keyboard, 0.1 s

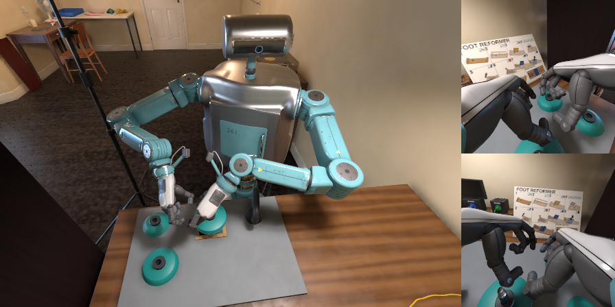R -123 582 362, 57 81 -13, -23 0 -97, 31, tips 16 15 108, 16 78 108, 6 44 74. L -109 582 360, -57 81 14, 24 0 97, 31, tips 15 -15 108, 16 -79 108, 6 -43 74. Base. Camera 1566, 1 67 74, 100 -1 0

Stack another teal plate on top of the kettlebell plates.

R> a16 f3 s16 L> a17 f3 s16
